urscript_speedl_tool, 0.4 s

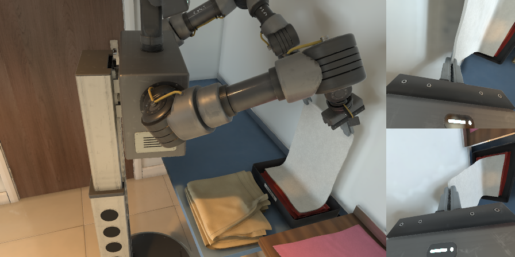R 522 550 844, 53 83 17, -79 55 -26, 4. L 454 558 1051, 53 83 17, -79 55 -26, 3. Base. Camera 924, 3 56 83, 100 -5 0

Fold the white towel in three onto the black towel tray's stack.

speedl(in_tool([0.000, -0.006, 0.056, 0.01, -0.01, 0.00]), a=5) # right
rq_move(240) # right
speedl(in_tool([0.000, -0.006, 0.058, 0.04, -0.01, 0.00]), a=5) # left
rq_move(255) # left
set_base([0.000, 0.000, 0.000])
